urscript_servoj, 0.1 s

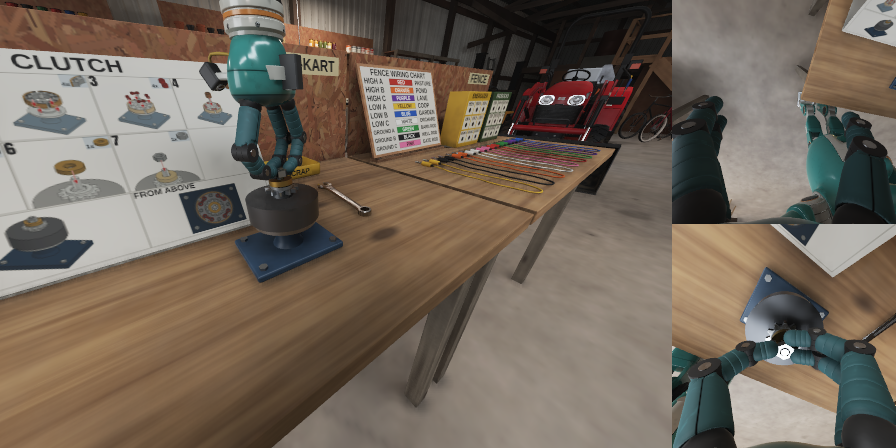R joints 87 69 -72 111 93 -86 124, 437 -224 117, 0 -1 -100, 45 -89 1, 8, tips 0 -14 129, 12 8 129, -12 14 131. L joints 131 79 -88 76 -64 115 -62, 444 355 427, 0 0 -100, 0 -100 0, 126, tips 0 75 145, 12 -74 147, -12 -74 147. Torso joints 475. Base. Head -46 30. Camera 171 -65 213, 60 -62 -50, -72 -70 0
servoj([1.5177, 1.2085, -1.2518, 1.9308, 1.6318, -1.5042, 2.1598]) # right
rq_move(239) # right
set_thumb([0.000, -0.014, 0.129]) # right
set_index([0.012, 0.008, 0.129]) # right
set_middle([-0.012, 0.014, 0.131]) # right
servoj([2.2817, 1.3865, -1.5343, 1.3343, -1.1206, 2.0016, -1.0768]) # left
rq_move(0) # left
set_thumb([0.000, 0.075, 0.145]) # left
set_index([0.012, -0.074, 0.147]) # left
set_middle([-0.012, -0.074, 0.147]) # left
set_torso([0.475])
set_base([0.000, 0.000, 0.0000])
set_head([-0.8007, 0.5187])

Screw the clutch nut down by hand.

servoj([1.5124, 1.2120, -1.2461, 1.9251, 1.6342, -1.5028, 2.5984]) # right
rq_move(255) # right
set_thumb([0.000, -0.010, 0.127]) # right
set_middle([-0.012, 0.007, 0.128]) # right
